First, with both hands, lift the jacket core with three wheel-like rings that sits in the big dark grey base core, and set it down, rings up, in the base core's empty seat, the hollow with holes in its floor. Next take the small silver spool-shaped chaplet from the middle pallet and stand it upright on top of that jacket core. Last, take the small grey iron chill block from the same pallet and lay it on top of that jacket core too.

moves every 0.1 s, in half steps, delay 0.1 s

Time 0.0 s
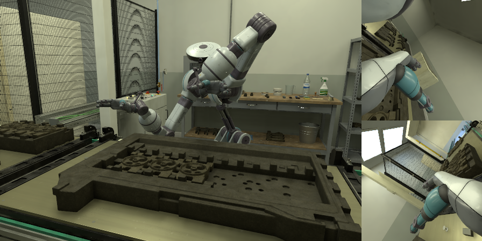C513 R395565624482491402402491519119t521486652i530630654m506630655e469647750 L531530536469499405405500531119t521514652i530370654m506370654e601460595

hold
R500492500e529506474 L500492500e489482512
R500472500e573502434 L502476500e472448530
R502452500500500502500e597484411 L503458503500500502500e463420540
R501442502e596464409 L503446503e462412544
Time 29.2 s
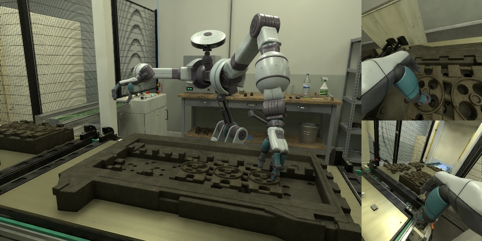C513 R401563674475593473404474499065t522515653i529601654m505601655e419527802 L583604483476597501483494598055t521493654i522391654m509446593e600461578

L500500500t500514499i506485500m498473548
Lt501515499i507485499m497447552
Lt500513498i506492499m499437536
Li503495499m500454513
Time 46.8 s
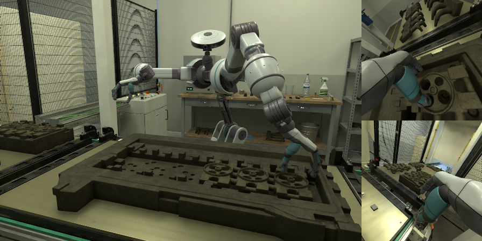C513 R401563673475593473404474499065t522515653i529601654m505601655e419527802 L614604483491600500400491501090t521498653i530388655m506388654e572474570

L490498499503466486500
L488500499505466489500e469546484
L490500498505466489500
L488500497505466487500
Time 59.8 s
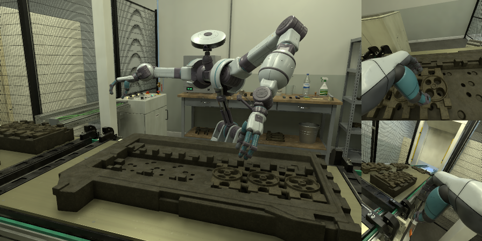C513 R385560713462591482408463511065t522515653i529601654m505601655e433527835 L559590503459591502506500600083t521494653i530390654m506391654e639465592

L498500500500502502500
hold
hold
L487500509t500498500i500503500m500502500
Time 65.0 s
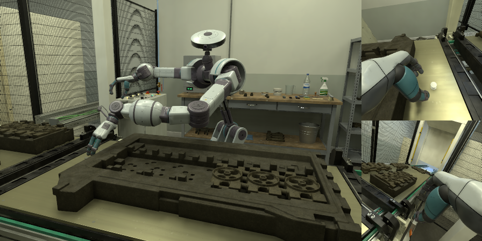C513 R385560713462591482408463511065t522515653i529601654m505601655e433526835 L382613573458591503506500600063t521483653i530401654m506400654e522569582

L476512506500502500500t500495500i500506500m500505500
L467520508t500495500i500505500m500509500e472492513
L466524506t500496500i500505500m500504500e468482512
L474526506t500496500i500504500m500504500e474490512
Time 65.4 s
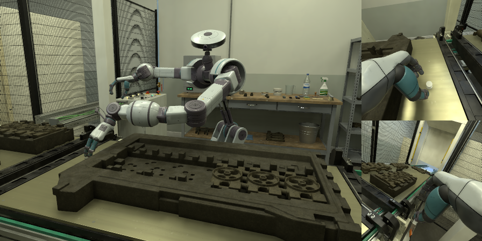C513 R385561713462591482408464511065t522515653i529601654m505601655e433527835 L376617575458591503507500600051t521478653i530406654m506408654e516568585

L485524502i500504500m500503500
L491526502500502500500t500496500
L494522500t500496500i500502500m500501500
L496520501t500499500i500501500
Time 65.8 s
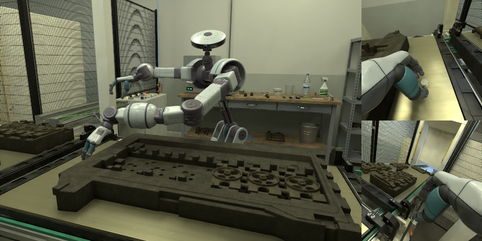C513 R385560713462591482408463511065t522515653i529601654m505601655e433527835 L373622575458591504508500600043t522474653i530410654m506410654e514569587

L496518501t500499500e495496503
L498510500e496492499
hold
Lm499499501
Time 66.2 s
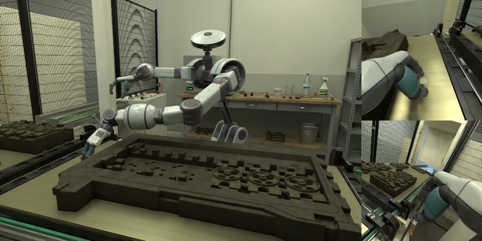C513 R385560713462591482408463511065t522515653i529601654m505601655e433527835 L373624575458591503507500600042t522473653i530411654m507411653e513568587

hold
Lt500499500i500501500m499500501
L500504500t500495500i500504500m500503501
L500502500t500492500i500508500m500507501
L500502500t500490500i500510500m500510500
Lt500490500i500511500m500511500
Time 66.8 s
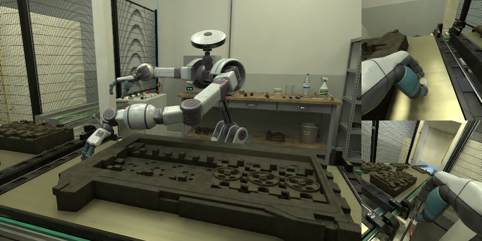C513 R385560713462591482408463511065t522515653i529601654m505601655e433527835 L373623575458591503507500600031t522467653i530417654m506416654e513568587

Lt500499500i500501500m499500500
Lt500496499i500502499m500499500
Lt500494498i500503499
Lm500501500
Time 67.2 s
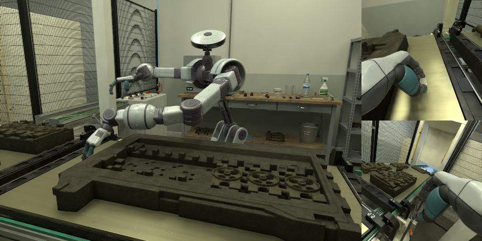C513 R385560713462591482408463511065t522515653i529601654m505601655e433527835 L373624575458591503507500600021t522462653i530421654m506421654e513568587

Lt501497499
hold
L500500500i500504499
hold
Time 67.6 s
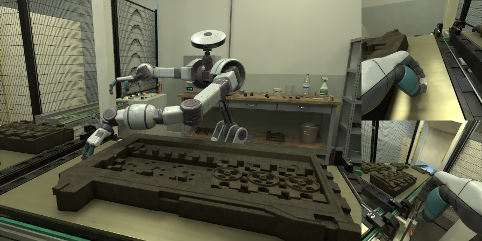C513 R385560713462591482408463511065t522515653i529601654m505601655e433527835 L373624575458591503507500600020t521461653i530421655m506422653e513568587

L500498500
L498490500
L498476500t501498500i499503499
L500458500
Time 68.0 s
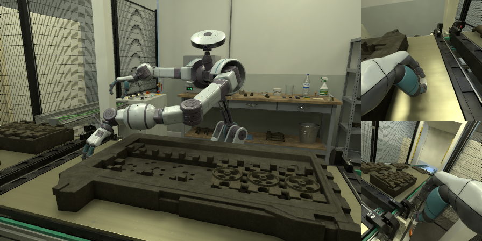C513 R385560713462591482408463511065t522515653i529601654m505601655e433527835 L373622575458591503508500600020t521461653i530422655m506422654e513567587

L500440500t501498500
L498418500i500502500
L502404499
L512398493500498500500
